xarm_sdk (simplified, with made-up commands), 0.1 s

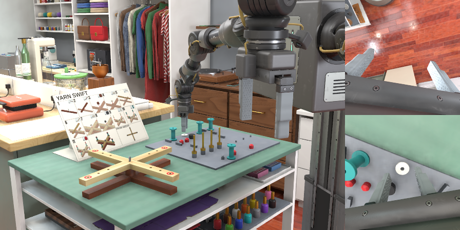R 109 -851 50, 0 0 -100, -46 -89 0, 48. L 401 410 421, 0 0 -100, 0 100 0, 110. Base. Camera 744 1009 600, -29 -93 -24, -95 30 -1
right.set_servo_cartesian([109.5, -851.4, 50.1, 180.0, 0.2, -27.6])
right.set_gripper_position(375)
left.set_servo_cartesian([401.2, 409.8, 421.1, -180.0, 0.0, -179.9])
left.set_gripper_position(850)
base.move(0.0, 0.0, 0.0)

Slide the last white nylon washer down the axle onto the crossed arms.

right.set_servo_cartesian([109.4, -851.7, 50.0, 180.0, 0.2, -27.6])
left.set_servo_cartesian([401.1, 409.7, 421.1, -180.0, 0.1, -179.9])
base.move(0.1, 0.0, 0.0)
